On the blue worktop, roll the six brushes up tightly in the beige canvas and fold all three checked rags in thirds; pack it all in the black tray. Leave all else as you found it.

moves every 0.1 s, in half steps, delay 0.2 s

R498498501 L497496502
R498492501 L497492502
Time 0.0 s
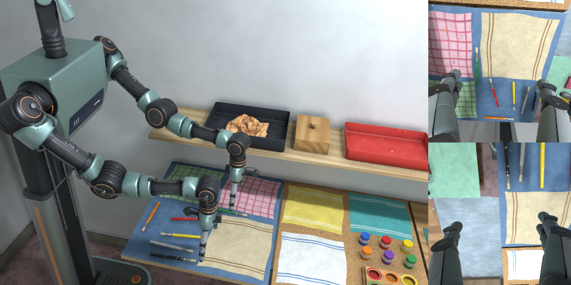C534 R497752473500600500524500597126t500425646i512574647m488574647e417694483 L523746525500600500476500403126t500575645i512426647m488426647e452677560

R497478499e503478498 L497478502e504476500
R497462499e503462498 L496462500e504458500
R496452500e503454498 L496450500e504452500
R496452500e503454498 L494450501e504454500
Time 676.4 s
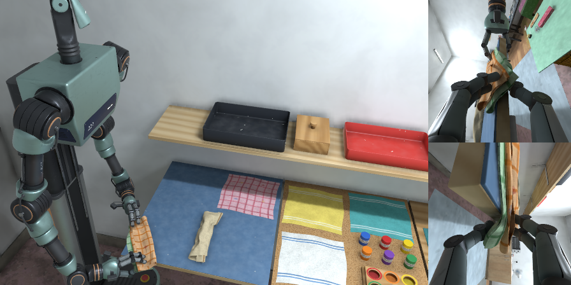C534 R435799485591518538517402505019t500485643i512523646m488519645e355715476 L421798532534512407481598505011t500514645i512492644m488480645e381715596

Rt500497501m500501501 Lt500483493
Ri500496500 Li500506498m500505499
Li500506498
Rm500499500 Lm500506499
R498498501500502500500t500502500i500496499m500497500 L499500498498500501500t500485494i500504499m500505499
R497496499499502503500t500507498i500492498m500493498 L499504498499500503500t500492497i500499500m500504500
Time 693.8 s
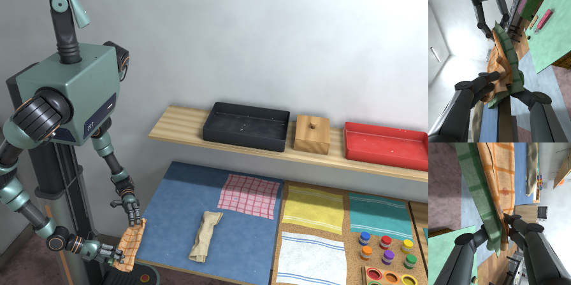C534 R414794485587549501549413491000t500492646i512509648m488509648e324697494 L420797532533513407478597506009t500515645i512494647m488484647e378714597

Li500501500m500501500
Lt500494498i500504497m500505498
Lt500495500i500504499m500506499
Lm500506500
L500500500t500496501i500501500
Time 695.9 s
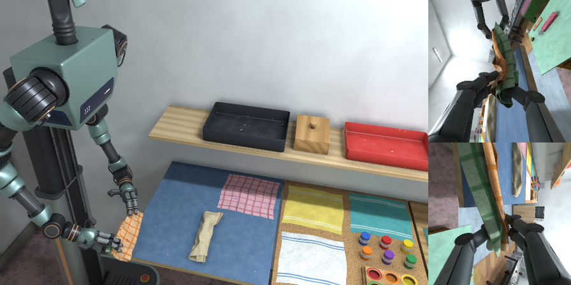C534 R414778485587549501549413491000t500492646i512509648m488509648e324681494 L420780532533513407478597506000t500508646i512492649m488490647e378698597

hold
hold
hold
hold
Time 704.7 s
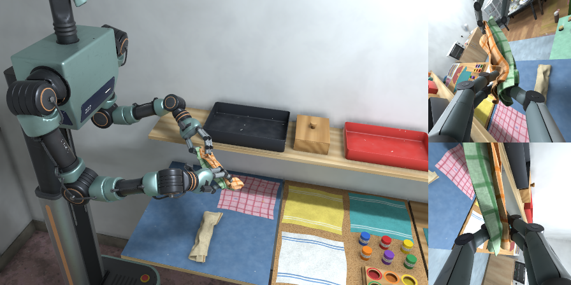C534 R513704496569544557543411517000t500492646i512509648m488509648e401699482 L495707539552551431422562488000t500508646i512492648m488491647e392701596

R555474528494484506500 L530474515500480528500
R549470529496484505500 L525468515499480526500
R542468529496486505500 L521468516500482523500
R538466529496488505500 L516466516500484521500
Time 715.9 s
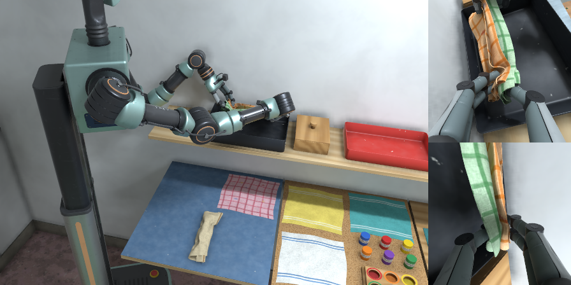C534 R563694593502558581521420557000t500492646i512509648m488508648e488662513 L518695606558579482449518416000t500508646i512492648m488491647e423699608

R498516497 L497520495505498497500
R498514497 L496518493506500499500
R497514495 L496516493
R497512495502500499500 L496514493503500498500
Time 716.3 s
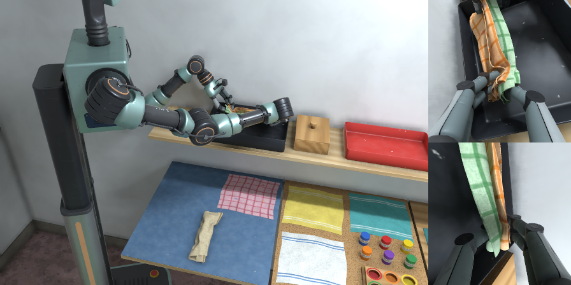C534 R563698593502558581521420557000t500492646i512509648m488508648e488662512 L518699606560579485450522416000t500508646i512492648m488491647e420700603

R495510496 L494514494
R494510494502500499500 L495512491502500499500
R496508493 L494510490502500499500
R497504495502500499500 L495504491
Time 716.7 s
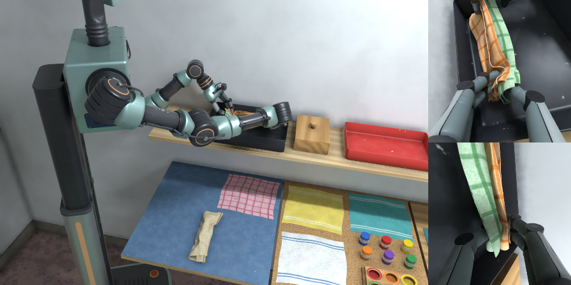C534 R563701592503557582520420556000t500492646i512509648m488508648e488663512 L518703605560579486450524417000t500508646i512492648m488491647e417701599

hold
hold
hold
hold
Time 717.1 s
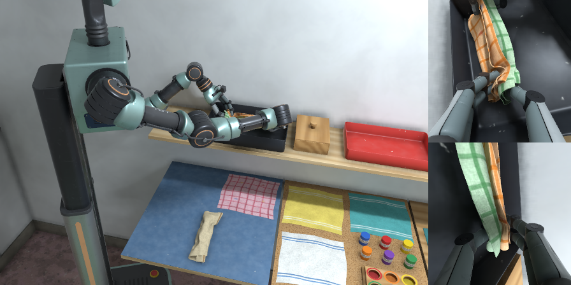C534 R563702592503557582520419555000t500492646i512509648m488508648e488664512 L517704604561578487450524417000t500508646i512492648m488491647e416701597

hold
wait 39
R496500493 L497502495
R496504489 L497504490502500499500
R495508487 L495506487
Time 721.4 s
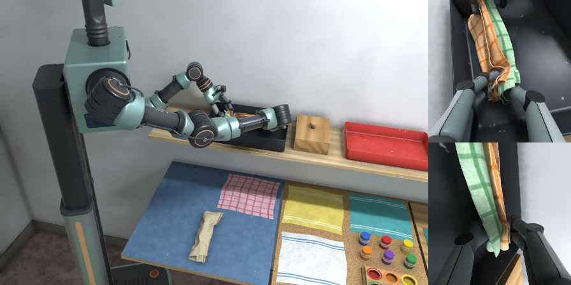C534 R563702592503557582520419555000t500492646i512509648m488508648e488664511 L517704604561578487450524417000t500508646i512492648m488491647e416701597

R497506488 L495506487503500498500
R497504488 L495506487
R496504489 L496506489
R496506489 L496508489502500499500
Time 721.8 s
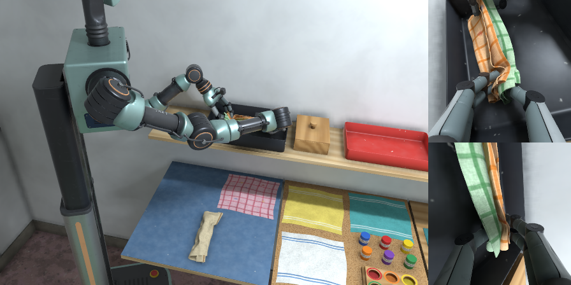C534 R562704590503557582520419555000t500492646i512509648m488508648e487666510 L517705601562578488450526417000t500508646i512492648m488491647e415701591

R496504489 L496508489
R497502490 L495506491502500499500
R498502492 L496506493504500500500
R497502495 L496508493
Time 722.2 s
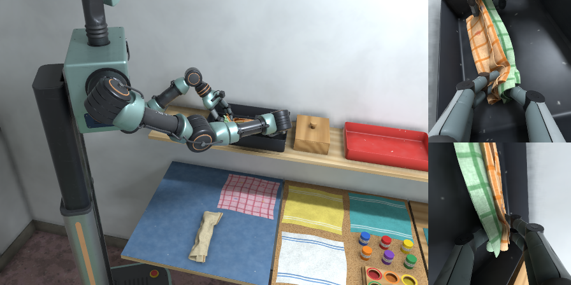C534 R562706588503557582520419555000t500492646i512509648m488508648e487667509 L517707599562577488451527417000t500508646i512492648m488491647e413701586

R497502495 L497508495
L498506497500500500500
hold
L496506498
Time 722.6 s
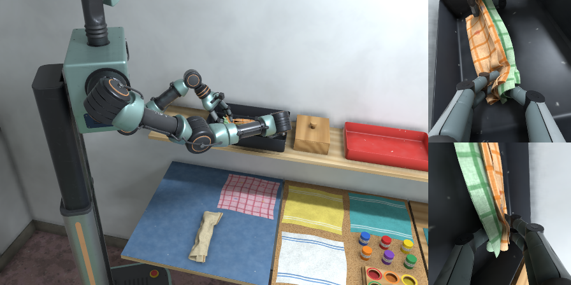C534 R562707587503557582520419555000t500492646i512509648m488508648e486668509 L516708598563577490451530418000t500508646i512492648m488490647e413701583

hold
hold
hold
hold
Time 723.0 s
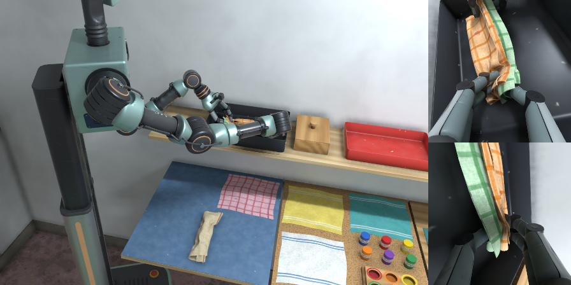C534 R562707587503557582520419555000t500492646i512509648m488508648e486668509 L516708598563577490451530418000t500508646i512492648m488490647e413701583

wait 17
R497496499t500518491i500484493 L498504497498498504500t500483491
R498494501t500512494i500489495m500489495 L497504495496498505500t500489494i500512494m500509496
R499492503t500500497i500500497m500500497 L496504493493498504500t500501498i500500497m500501499
R501492502t500498499i500500499m500500499 L494504494491498505500t500503499i500498498m500501499
R501492502t500490499i500509499m500509499 L494502494491498508500t500510500i500490499m500495500
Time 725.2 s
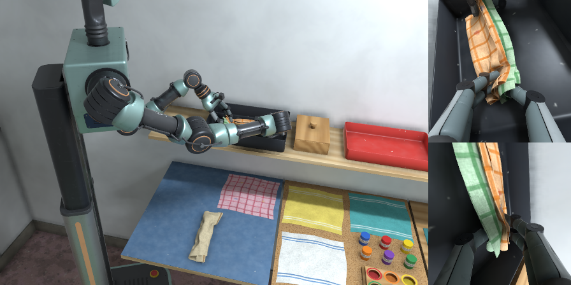C534 R562706587503557582520419555000t500491646i512509647m488508648e487667509 L516708598562578489452527417001t500509646i512492648m488489647e413701583

R500492500t500494500i500505500m500505500 L494500494491496508500t500507500i500493500m500498500
R500492500498498501500t500489500i500510500m500511500 L497500495490496506500t500510500i500490500m500493500
R499492498497498502500t500497500i500504500m500504500 L497500495490496506500t500504500i500496500
R501492497497500502500t500494500i500506500m500507500 L497500495490498506500t500505500i500494500m500491499
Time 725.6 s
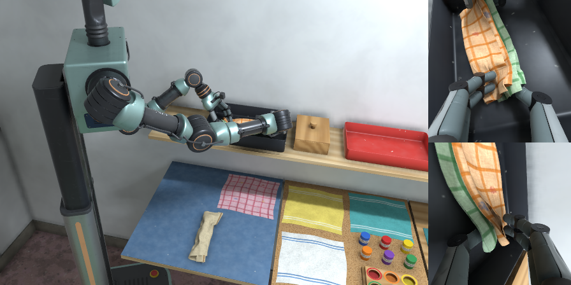C534 R563705588502557582520419556015t500483646i512515647m488515647e488666509 L515708596559579485453519414016t500517645i512484646m488484647e415701585

R500494496497502502500t500497500m500504500 L497500495491498505500t500503500m500492499
R501494495496500500500t500496500i500504500m500504500 L497500495492496502500t500505500i500494500m500491499
R500496493494500501500t500497500i500504500m500503500 L496498493492496502500t500505500i500495500m500492500
R501496490494500501500m500503500 L496498493495498503500t500505500i500495500m500491500
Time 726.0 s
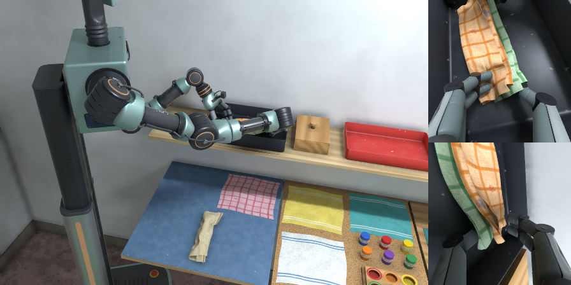C534 R564704587501560580521421558027t500477646i512521647m488521647e489664510 L515708595557580482454512412028t500523645i512479646m488476645e415701587

R500498488494500501500t500498500i500503500m500503500 L496498493495498503500t500505500i500495500m500492501
R501498486494502501500 L496498493t500505500i500495500m500493501
R501498486492502502500 L497498495497498502500t500505500i500494500m500493501
R499498487492500502500t500499500 L497498495497498502500t500504500
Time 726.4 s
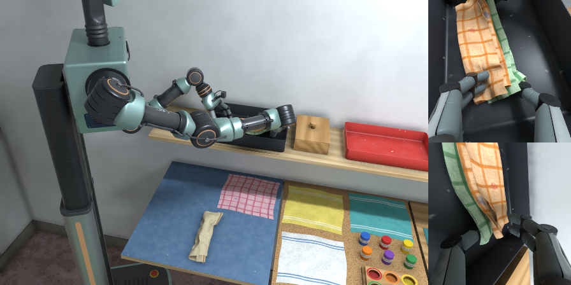C534 R565704585501564577522425562032t500475646i512524647m488524647e490663509 L515708594555581480455508411042t500529645i512473646m488467646e416701587

R499496487494500501500 L497498495497498502500t500505500i500495500m500494500
R498500485492502502500 L497500495497498502500t500504500i500496500
R497500483491502501500 L497500495497498502500t500505500i500495500m500494500
R497498483491502501500 L496498493496498500500t500504500m500496501
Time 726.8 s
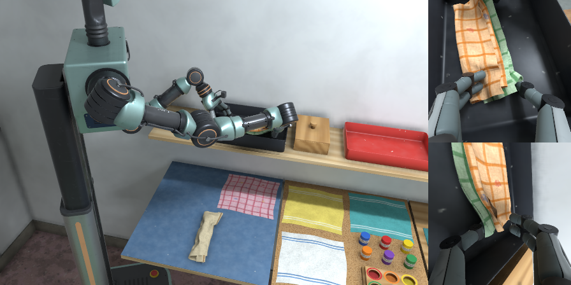C534 R565704582501568573524429566034t500474646i512525647m488525647e490662509 L514708593555581478457505410053t500534645i512467646m488462646e416701586

R497498483492502502500 L494498494t500505500i500495500m500495501
R495498484494500501500 L495498496497498502500i500496500
R496498486494500501500 L497500495t500505500i500495500m500495500
R496496489494500501500 L498500492497498502500i500496500
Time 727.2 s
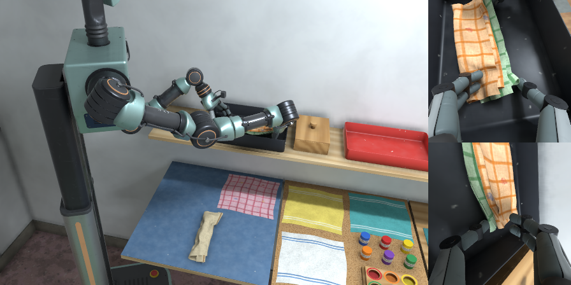C534 R565704579501572569525433570034t500474646i512525647m488525647e490663509 L514708592554581477458503409062t500539645i512462646m488457647e416701586

R494494490494500501500 Lt500505500i500495500m500495500
R495492491 L497500495498498501500
R496490493497500502500 L497498495498498501500m500498500
Lm500499500
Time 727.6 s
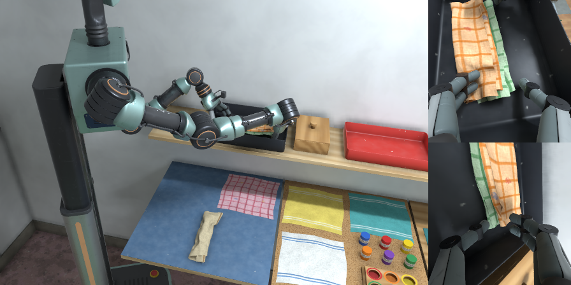C534 R565704576500575566526436572034t500474646i512525647m488525647e490663509 L514708591554581477459501409072t500544645i512457647m488453646e416701584

R496496498 Lm500501500
L497500499m500502500
Lm500503501
Lm500504501
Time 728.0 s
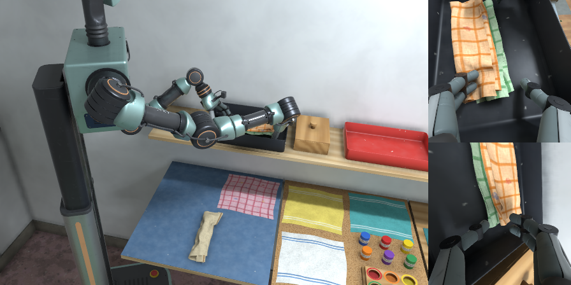C534 R564703576500576565527437573034t500474646i512525647m488525647e490663509 L513708591554581477460501408073t500545645i512457646m488452646e416700584

hold
R496498498 Lm500504500
R494496497 Lm500504500
Lm500504500
L498500497m500504500
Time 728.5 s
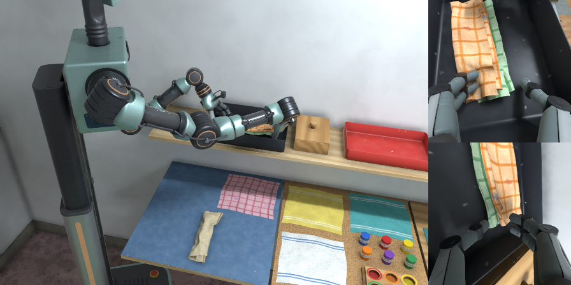C534 R564703576500576565527437573034t500474646i512525647m488525647e490663509 L513707591554581477460501408072t500545645i512456646m488455647e416700584

hold
hold
hold
R496490498t500499500i500502500m500502500 L497492499
R496480498t500497500i500504500m500504500 L498484501t500499500i500501500
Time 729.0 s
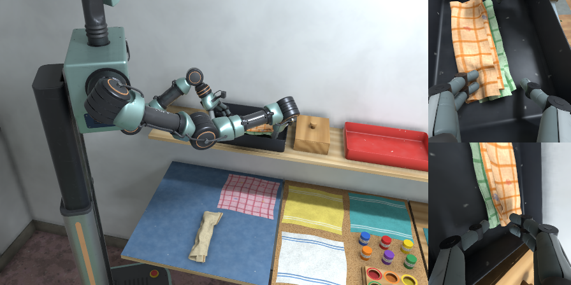C534 R564703576500576566527437573034t500474646i512525647m488525647e490663509 L513707591554581477460501408071t500545645i512456646m488456646e416700583

R494470497503500498500 L500472504499502498500t500496500i500504500m500503500
R491464496508500498500t500497500i500503500 L501464506502504499500
R489464497511500498500t500497500i500503500m500503500 L502462508503506498500t500496500m500503500
R489460497512502497500t500496500i500503500m500503500 L502460508505508497500t500497500i500503500m500503500
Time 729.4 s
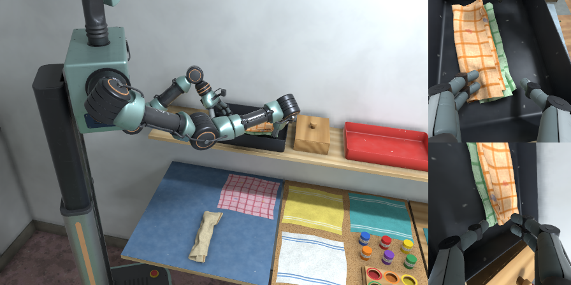C534 R563698575500574567526435572040t500471646i512528647m488528647e489665508 L514704591554581476459501409067t500543645i512458646m488459647e419700586

R488464500512502497500i500503500m500503500 L502460511507510496500t500496500i500503500m500503500
R489466502512502497500t500497500i500503500m500503500 L504458514507508496500t500491499i500507499m500507499
R491468505510502497500t500498500 L506456518508508493500t500499500i500501500m500501500
R491470508510502497500t500498500i500503500m500503500 L504458519508508493500t500494500i500505500m500505500
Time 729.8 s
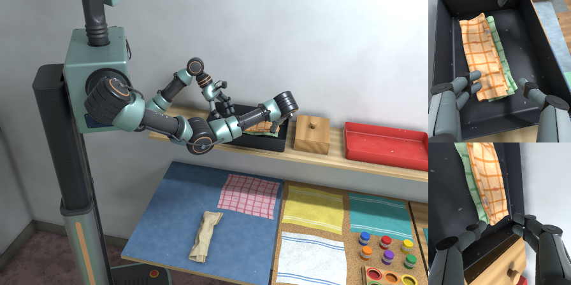C534 R562690575502568573526429565046t500468646i512531647m488531647e486669507 L515695594554581477453506412060t500539645i512462646m488462647e425699591

R491474508510504497500t500498500i500502500 L503464517508508493500t500500501i500502500m500501500
R491478505508504498500 L505468516506508494500t500495500i500503500m500503500
R490482503506504499500 L503476510504506495500t500501500i500500501m500501500
R492488502505504497500 L502484508505504497500
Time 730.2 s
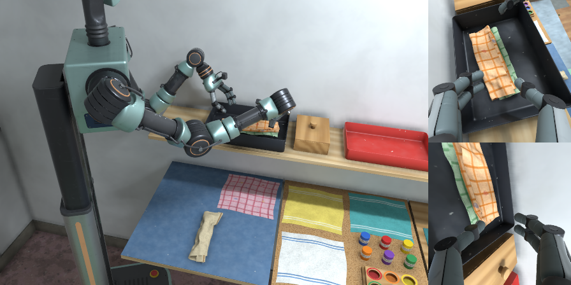C534 R560685577506563577526424560051t500465646i512534647m488534647e484671508 L516687598557579478449513415051t500534646i512466646m488466646e430698599

R496494500 L499490503
R497496499 Lm500499500
Li500500499
hold
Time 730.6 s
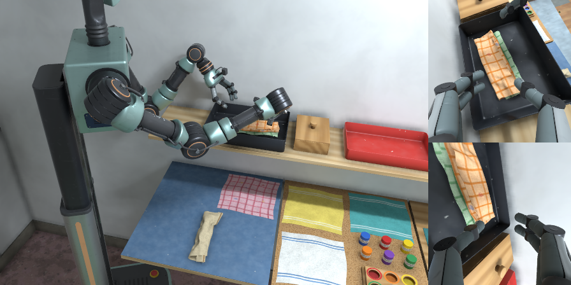C534 R560683578508561579526422557052t500465646i512534647m488534647e483673508 L517684599557579478447516417051t500534645i512466647m488466646e431697601

hold
hold
hold
L496498498
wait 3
B499501496
B494502485
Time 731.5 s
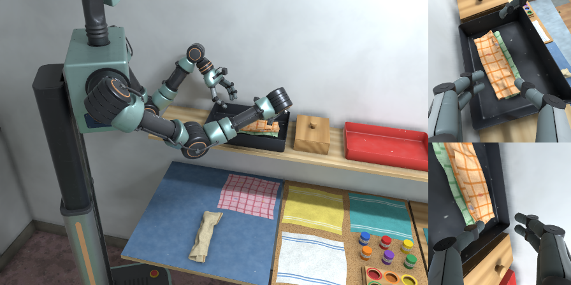C534 R560683578508561579526422557052t500465646i512534647m488534647e483672508 L517684599557579478447516417052t500535645i512466646m488466646e431697601

B488504470
B482507455
B478510443
B476511435
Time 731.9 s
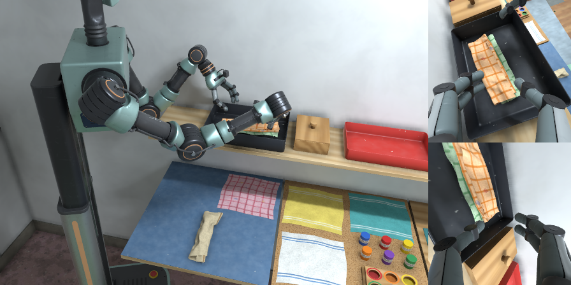C534 R559683565514561578531422555052t500465646i512534647m488534647e475673502 L518685590555579474440516422052t500535645i512466646m488466646e431697599

B474511431
B474511430
B475511433
L498498501 B479510443
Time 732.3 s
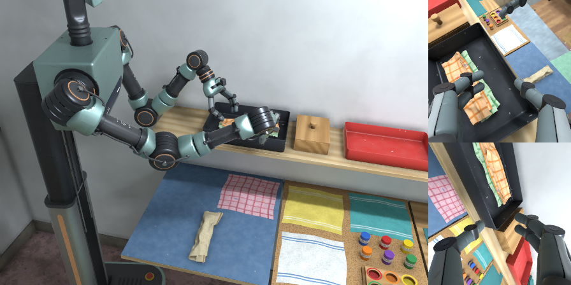C534 R549683534530561573541422547052t500465646i512534647m488534647e456673490 L514684567549579463425516435052t500535645i512466646m488466646e432697593

B482508451
B488505466
B493503481
hold
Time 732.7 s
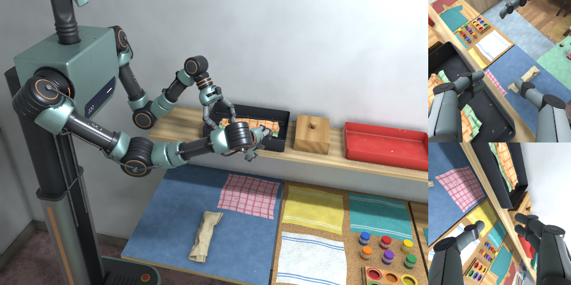C534 R539683514541561568547422541052t500465646i512534647m488534647e441672484 L509684552543579456417516447052t500535645i512466646m488466646e433697590

hold
hold
hold
hold
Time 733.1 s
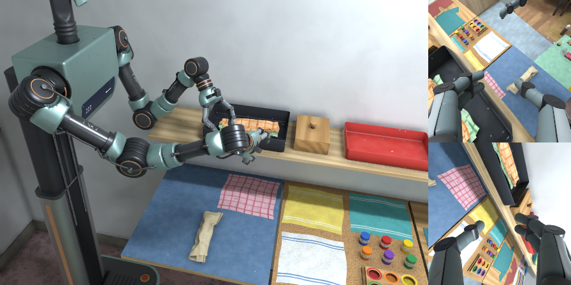C534 R540683513541561568548422540052t500465646i512534647m488534647e440672483 L510685551542579456416516448052t500535645i512466646m488466646e433697589

hold
hold
hold
hold
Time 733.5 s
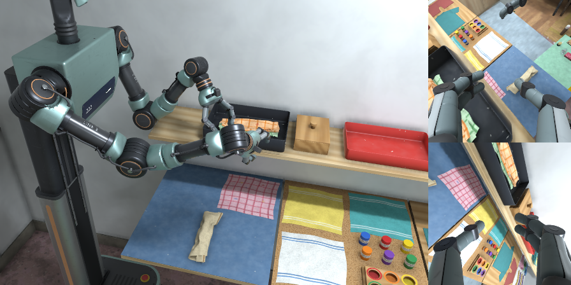C534 R539683513541561568548422540052t500465646i512534647m488534647e440673484 L509684551543579456416516448052t500535645i512466646m488466646e433697590

hold
R491500496 L495500496496502498500
R485502495502502499500 L492502491494504497500
R483504491 L490506487494506497500
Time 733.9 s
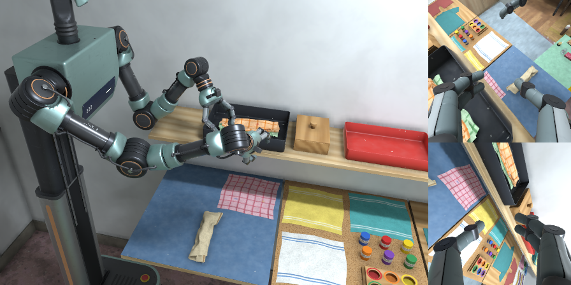C534 R539683513541561568548422540052t500465646i512534647m488534647e439673483 L510684551543578455416516448052t500535645i512466646m488466646e432697590

R483504491 L492506486493506495500
R483504491500502500500 L495506487493506495500
R482506489 L494506485493506495500
R482506489503502501500 L494508485492506493500
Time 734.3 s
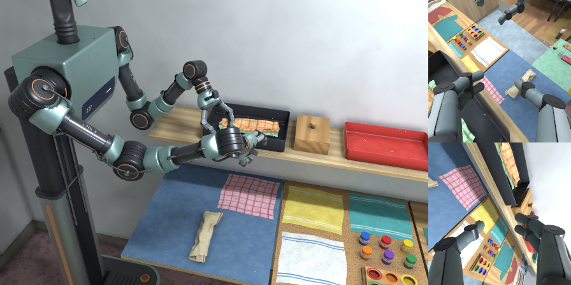C534 R536684511543560568548422539052t500465646i512534647m488534647e437676483 L508686548543574449414516451052t500535645i512466646m488466646e429699592

R480506489 L491508484490508494500
R476508486502504499500 L490508483489510493500
R476508486502504499500 L491508480489510493500
R473510486502504499500 L490512478487510494500
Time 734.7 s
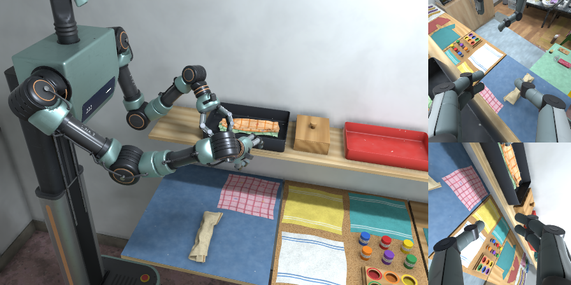C534 R532686509544559568549421537052t500465646i512534647m488534647e433680482 L507688544543569441412516455052t500535645i512466646m488466646e424700594

R472512484502504499500 L486512476484510493500
R469514483504504500500 L485514474483510491500
R464514482504504500500 L485516474483512491500
R458516480503504498500 L484516472482514492500
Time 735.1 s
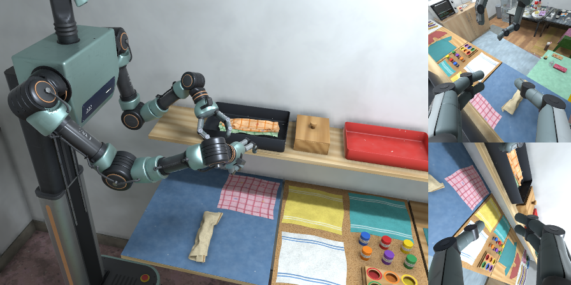C534 R526689505546558567550420534052t500465646i512534647m488534647e427685481 L505691539542559431410517460052t500535645i512466646m488466646e417701596

R456518479503504498500 L480518470480514493500
R450522478504506500500 L477522469479516491500
R444524475506506499500 L476522467479516491500
R437528474508506498500 L472526468479514491500
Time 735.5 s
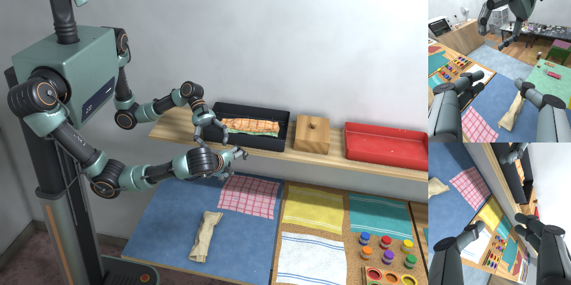C534 R517693501550555567551419530052t500465646i512534647m488534647e417692478 L501695532536546419407517468052t500535645i512466646m488466646e410702597

R429532474507508496500 L469526470480512493500
R420536474507508496500 L465528479484510496500
R419536480507508496500 L461526488488506495500
R418538485509508495500 L443526498492504498500
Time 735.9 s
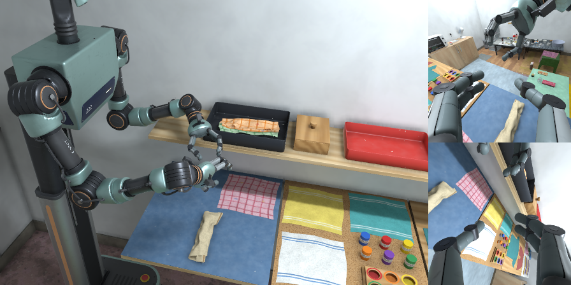C534 R502700495555551567550416522052t500465646i512534647m488534647e398699473 L495701526530532410405517474052t500535645i512466646m488466646e402702596

R418538490509508495500 L428524507495502499500
R430530494507506496500 L427518510497500499500
R449522500505504497500 L436512509
R462520501505502497500 L443508510497500499500
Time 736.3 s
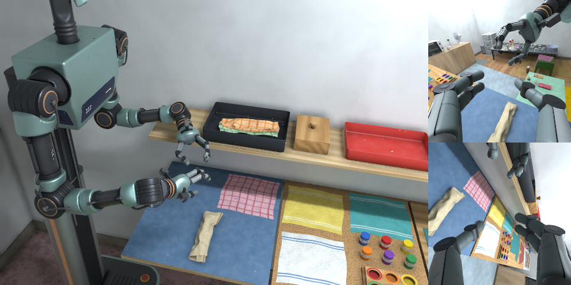C534 R486708492560545566548414515052t500465646i512534647m488534647e375701467 L482706526530528409405517474052t500535645i512466646m488466646e387701597

R463520500503502498500 L444510512
R462518501502504496500 L444510512
R457518502502504496500 L442508511
R455518503505502497500 L440506512498500501500
